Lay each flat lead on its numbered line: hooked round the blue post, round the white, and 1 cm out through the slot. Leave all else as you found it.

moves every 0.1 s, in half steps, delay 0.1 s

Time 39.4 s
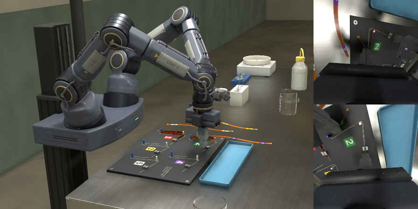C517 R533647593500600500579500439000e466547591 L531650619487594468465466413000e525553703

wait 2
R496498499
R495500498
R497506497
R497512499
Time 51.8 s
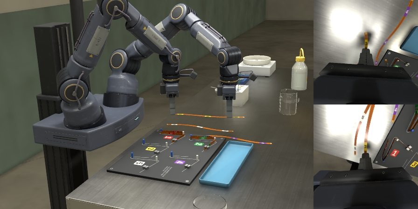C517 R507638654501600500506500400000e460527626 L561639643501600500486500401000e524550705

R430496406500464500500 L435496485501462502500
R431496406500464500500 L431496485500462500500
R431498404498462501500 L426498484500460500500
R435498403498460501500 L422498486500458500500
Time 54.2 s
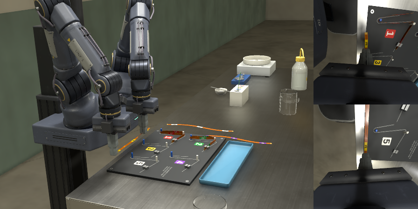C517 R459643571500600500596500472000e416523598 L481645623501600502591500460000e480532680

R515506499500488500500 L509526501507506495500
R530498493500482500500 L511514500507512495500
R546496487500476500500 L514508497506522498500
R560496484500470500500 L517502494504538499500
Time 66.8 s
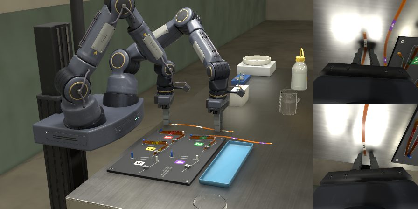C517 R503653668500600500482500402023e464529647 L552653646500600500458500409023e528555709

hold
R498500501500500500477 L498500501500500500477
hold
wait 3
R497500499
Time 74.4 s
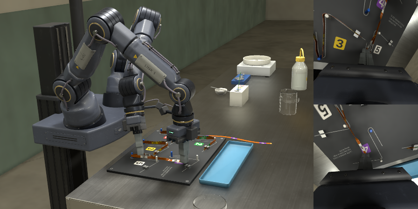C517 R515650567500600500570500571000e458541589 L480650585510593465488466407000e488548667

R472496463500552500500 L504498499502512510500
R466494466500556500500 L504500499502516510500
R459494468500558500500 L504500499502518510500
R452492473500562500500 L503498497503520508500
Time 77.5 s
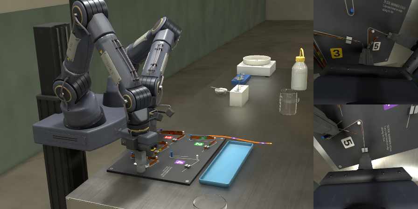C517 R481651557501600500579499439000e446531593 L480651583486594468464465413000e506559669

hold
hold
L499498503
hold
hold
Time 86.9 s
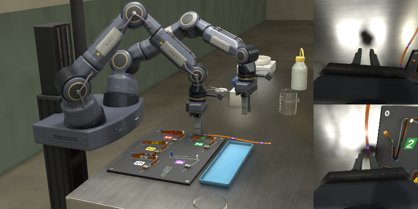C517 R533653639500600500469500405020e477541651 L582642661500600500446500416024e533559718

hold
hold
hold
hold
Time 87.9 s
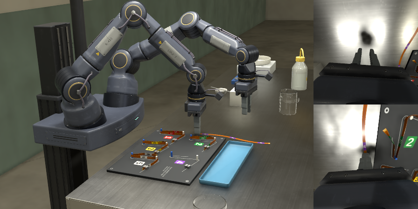C517 R531653640500600500468500405000e476540652 L581642660500600500446500416024e533560717

R476496545502510499500 L466506429500502500500
R478498544502512499500 L465506421e499524445
R478500544500512500500 L463506418500504500500
R477500542500510500500 L462506420
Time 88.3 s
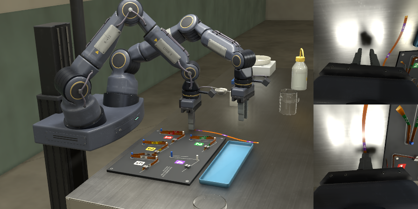C517 R526652651500600500460500408000e471538658 L575644646500600500445500417024e532562707

R477498542500510500500 L463506422
R483498536500508500500 L470506434500502500500
R487500528500506500500 L474504448
R490500514 L485502471
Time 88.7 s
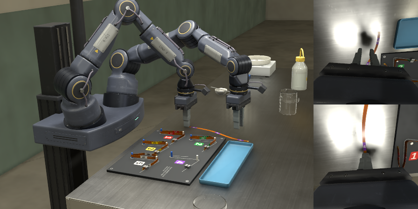C517 R522652660500600500454500411000e468537664 L568646629500600500443500418024e530567695

R495498508 L493500486
hold
R498498501
hold
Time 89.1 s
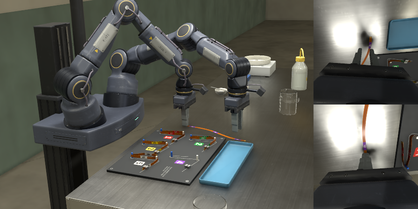C517 R521653662500600500453500412000e467537665 L566646625500600500443500418024e528568691

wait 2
L487508500500512500497
L477518500499520498495
L475524501499520498500
L479522501500518500500
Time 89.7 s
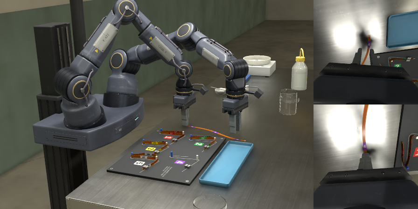C517 R521653662500600500453500412000e467537665 L564648625500600500437500423024e529568692

L487520500
L494518502
L498512501
hold
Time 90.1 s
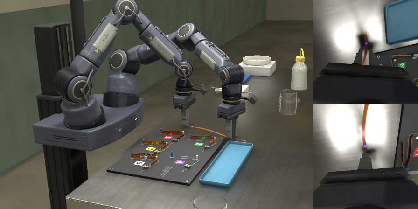C517 R521652662500600500453500412000e467537665 L562653625500600500431500428019e529569692

hold
L498500501500502500481
hold
hold
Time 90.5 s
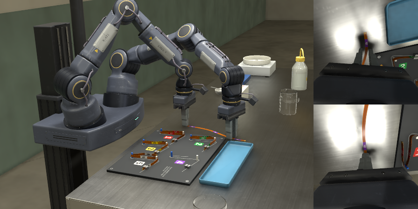C517 R521653662500600500453500412000e467537665 L562653625500600500430500428019e529569692

hold
L497498499
hold
hold
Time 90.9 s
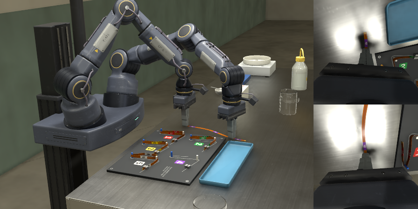C517 R521653662500600500453500412000e467537665 L562653625500600500430500429000e529569692

hold
hold
R497480499 L498480501500498500500
R494462496 L497464499
R488458490500496500500e476478494 L496458495499494498500
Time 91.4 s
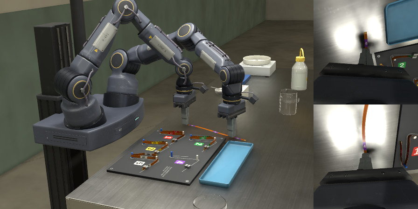C517 R521650661500600500453500412000e466537665 L562651625500600500431500428000e529568692

R482464479500490500500 L495464493500490500500e497494497
R470466460500480500500 L495466487500480500500
R458468439500474500500 L491468482500472500500
R448474421500468500500 L485472478500464500500
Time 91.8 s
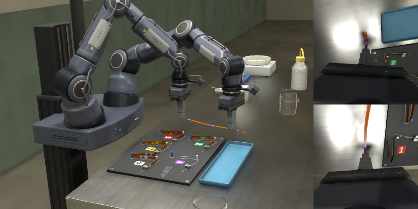C517 R517642655500600500462500407000e460530661 L561643623500600499439500421000e528565692

R440480407500460500500 L481480477500458500500
R443488402500458500500 L477488477500456500500
R444492395498458501500 L473492478500454500500
R446494394498458501500e473484427 L469494479500454500500
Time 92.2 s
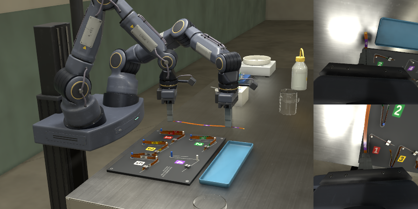C517 R505638634500600501491501400000e453523644 L557640618500600500467500406000e524563687

R450496393500456500500e473490427 L467496480500454500500
R453498389500456500500 L461496480500452500500
R459498387498456501500 L456498480500452500500
R464498390498454501500 L452498479500452500500
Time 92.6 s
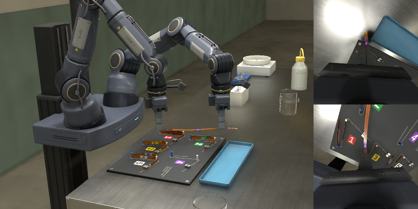C517 R494638610500600501523501403000e446520627 L549639613501600500502500400000e520561684

R466500389498454501500 L448500481500450500500e482490485
R470502388498454501500 L443500478498450501500
R473502386500452500500 L438502476498448501500
R477502385499450498500 L431504474500448500500
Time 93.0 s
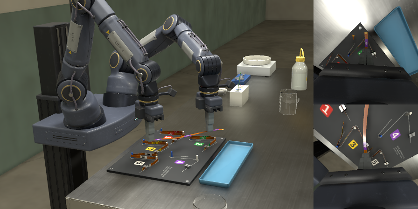C517 R488638585500600501555501417000e442521612 L538640608500600500539500408000e516558680

R480504386499450498500 L425504470500446500500
R484506387498448501500 L420506468500444500500
R489508387498448501500e519532448 L417506464499444503500
R493508394499450498500 L414508463499448503500
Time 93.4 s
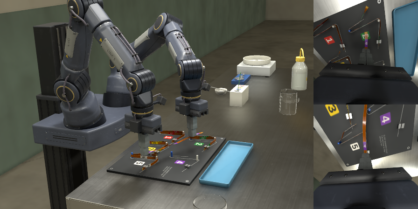C517 R484640560500600500583501444000e442526600 L521641600501600500573500431000e507555674

R496506412499456498500 L424506466500454500500
R496504437498468501500 L442504474500466500500
R499502462498480501500 L462502484500478500500
R501498485497490499500 L485500495500488500500
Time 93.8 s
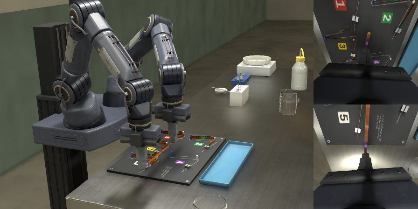C517 R483642543500600501595501468000e444533590 L508642593500600500589500455000e498555666

hold
hold
hold
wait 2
R499508503500498500500 L499518504503500497500
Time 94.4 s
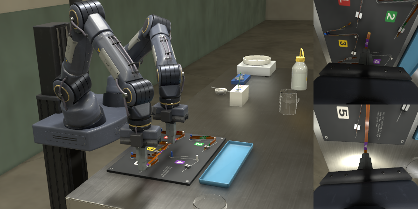C517 R483642541500600500596500472000e444534589 L506643592500600500591500459000e496555665

R503520501500496500500 L501536504509502495500
R510522498500490500500 L503538501511502496500
R521516494500484500500 L508528499509506497500
R537508491500478500500 L512516498507518495500e502530487
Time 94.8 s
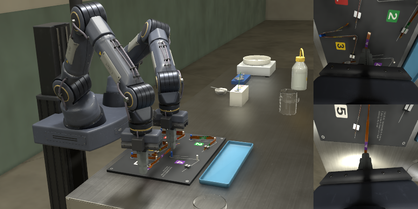C517 R484645541500600501597500476000e446536587 L506648592502600505591500459000e495560662

R552502485498474501500 L513506495505530496500
R565498485498470501500 L515500495501542497500
R571492491499466498500 L512498493500550500500
R582484498499466498500 L512496491500552500500
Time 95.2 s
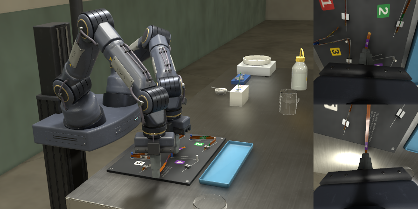C517 R495646537499600500600501494000e452541584 L509651591506599508580500441000e495565659

R589480506500468500500 L509498490499552498500
R593480517500468500500e553536506 L507498491497552499500
R591480528499468498500 L507498489497552497500
R587480539499468498500 L505496490492552496500
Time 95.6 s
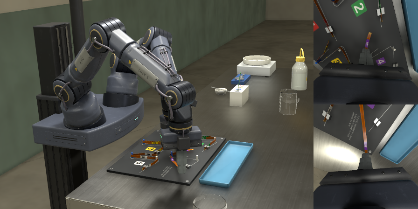C517 R514643538500600500598500520000e461548584 L511651588509599505551499414000e497566659

R586484548500466500500 L502496489488554496500
R578492557500466500500 L504496488484552497500e527490522
R573496567499466498500 L502498489484550497500e533494526
R563494573499468498500 L500496494482536498500e528490524
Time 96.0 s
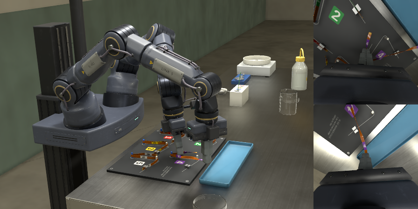C517 R533640548500600501590500544000e471554587 L513651585511599492513491401000e500563663

R557494579500466500500 L499496496483524500500
R542498574500466500500 L500496500483512500500
R529504562499468498500 L501498502484504502500
R519510546499472498500 L501498502484502504500
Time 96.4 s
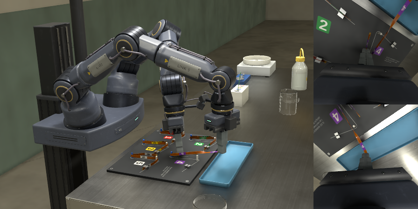C517 R544640562499600500578500563000e477556594 L513650584509598480493480402000e505560668

R513516529500478500500 L501496502487502505500
R507524514500486500500 L501496502489500504500
R505528502 L501498502489500504500
R498524488500504500500 L503498503493500505500
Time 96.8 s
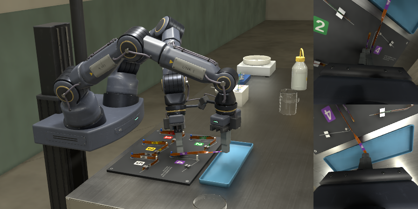C517 R548643570500600500564500577000e479558595 L513650584506595469492470405000e509558672

R494516477500514500500 L503498503498500505500
R486508467499528498500 L502498499499504504500
R480502463499542498500 L502498499501506504500
R475498462500550500500 L503498501501510504500
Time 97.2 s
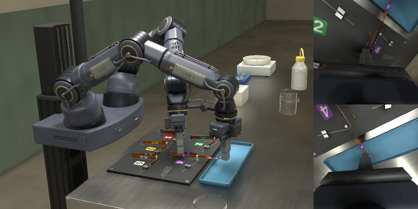C517 R547648566500600500571500570000e480560593 L513650584502594465492466406000e511559674

R472498463500552500500 L502498499499516503500
R464498466500554500500 L502500499499518503500
R457498469500560500500e487482498 L502500499501520502500
R452498473498562501500e485476501 L501498497501524502500
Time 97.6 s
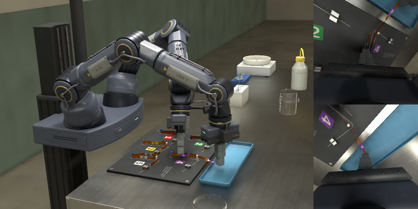C517 R541648557500600501592500538000e477559590 L513650583495594466483465408000e514563675

R446496479498566501500e481472501 L502498499501526502500
R442496487500568500500 L502498499500522500500
R438496495500568500500 L502498499499518498500
R439496503500568500500 L502498499499512498500
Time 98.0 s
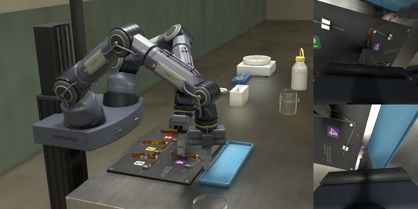C517 R530648552500600500599500490000e472552591 L513650582488594468467466412000e517568675

R440494511498564501500 L503498501500506500500
R447496517499550503500
R453498522501536502500
R470498517500520500500 L503498501499500498500
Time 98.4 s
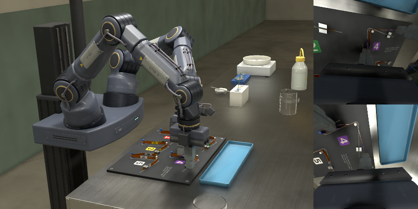C517 R518648554500600500585500447000e467544594 L513650582486594469462465414000e518569675

R486496507
R494498502
R496498501499500503500
R498498501
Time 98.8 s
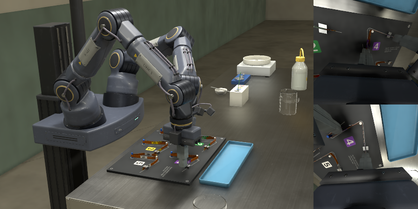C517 R514648556501600501579500439000e464541595 L513650582486594468462465414000e518569675

hold
hold
R499498498
R501500496
R499506496
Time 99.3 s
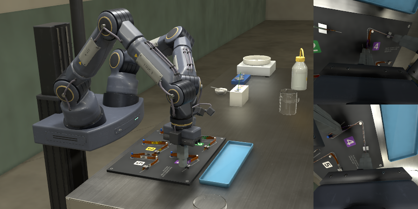C517 R514648556500600500579500438000e465541595 L513650582486594468462465414000e518569675

R497510497
R497510497
R497510497
R497510497
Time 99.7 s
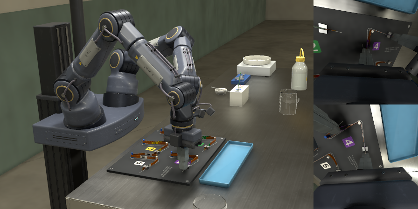C517 R514649556500600501579500438000e465542595 L513650582486594468462465414000e518569675

R495508498
hold
R497500499
R501500502 L499498503
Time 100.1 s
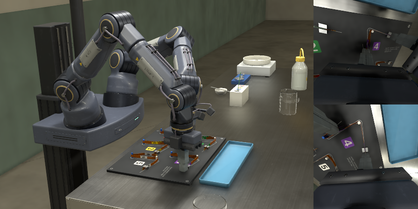C517 R514651556500600501579500438000e466543594 L513650582486594468462465414000e518569675

R502500506 L497498503
R502500506
R502500506
hold
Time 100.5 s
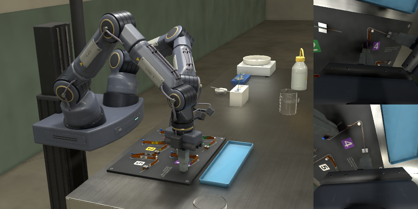C517 R514651556500600500579500438000e466543595 L512650582486594468462465414000e518569675

hold
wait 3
L499498504
hold
hold
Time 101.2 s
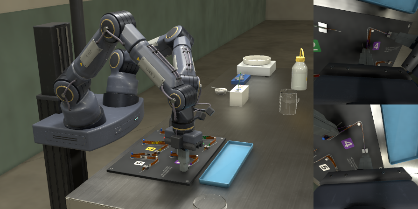C517 R514651556500600500579500438000e467543595 L512650582486594468462466414000e518568675

hold
R501500504500498500510 L499498503500500500510
L499498503500500500508
hold
hold
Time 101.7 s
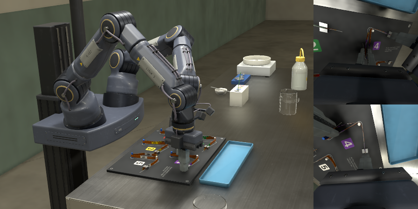C517 R514651556499600500579500439000e467543595 L512650582486594468462466414010e518568675

hold
R503500501499500498500
R499488503 L500488506
R499470504500502500500 L503470514
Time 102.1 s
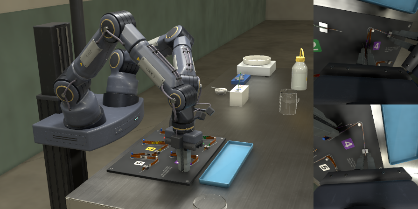C517 R514651556500600500579500439010e466543595 L512650583486594469462466414006e518568675

R496456506500508500500e493482515 L503460525
R493458505500514500500 L497462533502500499500
R490460495500520500500 L494464547504500499500
R487462483500524500500 L488466562506500498500
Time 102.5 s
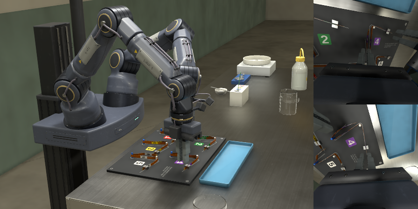C517 R514643557500600500574500433010e464539598 L513642588487594469462466414006e518563680

R484460468500530500500 L486464584509500497500e504448558
R481460449500534500500 L485460604512502493500e499440568
R475460439500536500506 L489460617514502493508e491438576
R468460437500536500500 L493460622519500493500e485440576
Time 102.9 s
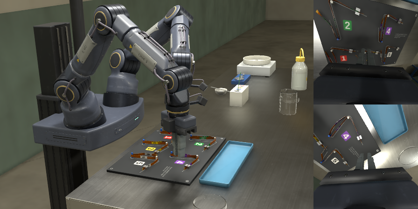C517 R510635548500600500557500418010e462538597 L510635607490597476460474412006e518550692

R462462444498534501518 L501462614519500493519
R461464459500532500500 L505464596517500494500
R463468480500528500511 L508468569515500495531
R464470496500526500500 L512470549515500495500
